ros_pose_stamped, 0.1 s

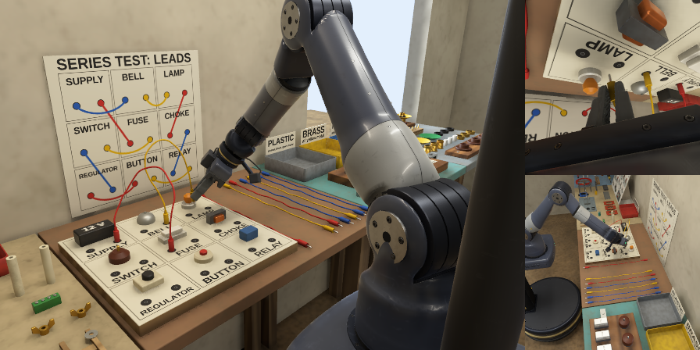R 657 -62 78, 49 42 -76, -73 68 -9, 10. Base. Camera -123 463 467, 67 -65 -34, -70 -72 0
pose: {position: {x: 0.6567, y: -0.0623, z: 0.0784}, orientation: {x: -0.391, y: 0.853, z: 0.097, w: 0.331}}
gripper: {position: 0.0099}
base: {forward: 0.0000, left: 0.0000, turn_left: 0.000}

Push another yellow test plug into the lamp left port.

pose: {position: {x: 0.6527, y: -0.0499, z: 0.0701}, orientation: {x: -0.326, y: 0.869, z: 0.129, w: 0.350}}
gripper: {position: 0.0000}
